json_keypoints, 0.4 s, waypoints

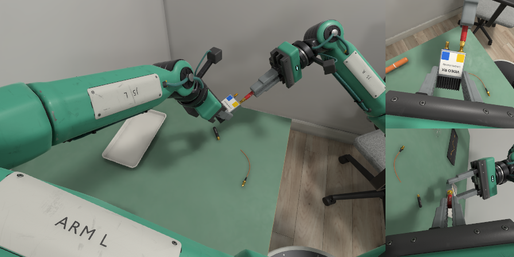R 553 116 943, -26 88 -40, -3 41 91, 8. L 539 212 911, 19 -59 -78, -96 -29 -2, 43. Camera 130 360 1392, 60 -10 -79, -22 -97 -4
{"right": {"points": [584.8, 10.6, 991.6, 553.5, 109.9, 930.2, 552.6, 121.6, 956.1]}, "left": {"points": [515.3, 282.7, 1005.4, 508.4, 202.7, 910.8, 568.7, 220.7, 912.1]}}

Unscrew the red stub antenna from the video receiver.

{"right": {"points": [585.2, 11.3, 992.0, 561.1, 115.8, 937.2, 545.6, 116.9, 949.8]}, "left": {"points": [515.9, 281.4, 1005.9, 512.7, 203.6, 910.8, 563.9, 218.5, 911.9]}}
